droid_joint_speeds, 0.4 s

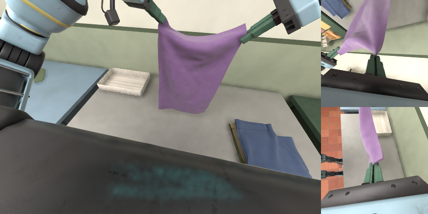R joints 98 36 -47 85 98 -96 -42, 519 -167 498, 20 58 -79, 97 0 25, 2. L joints 104 39 -57 103 84 -77 -154, 515 102 534, 55 -54 -64, 66 75 -6, 3. Torso joints 508. Base. Head 12 52. Camera 99 13 626, 60 13 -79, 21 -98 0

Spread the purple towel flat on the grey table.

[0.00, 0.01, 0.00, 0.00, 0.00, 0.00, -0.01, 1.00, 0.00, -0.01, -0.01, -0.01, -0.01, 0.00, 0.01, 1.00, 0.000, 0.000, 0.002, 0.000, 0.00, 0.00]
